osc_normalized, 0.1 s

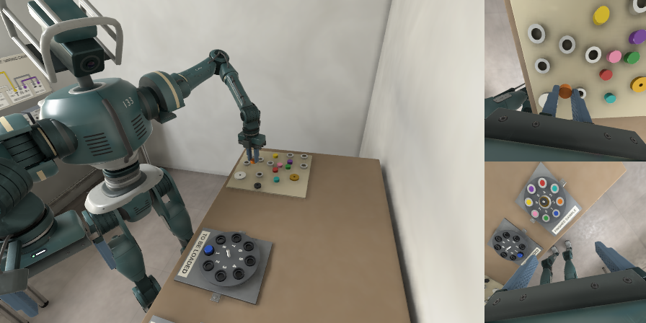R 476 -271 1165, 0 0 -100, -18 -98 0, 110. L 262 445 933, 0 0 -100, 99 12 0, 24. Base. Camera 866 -233 1542, -58 59 -56, 75 66 -9

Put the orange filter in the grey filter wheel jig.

[0.000, 0.000, 0.000, 0.000, 0.000, 0.000, -1.00, 0.053, -0.122, 0.036, 0.000, 0.000, 0.000, 0.69, 0.000, 0.000, 0.000]
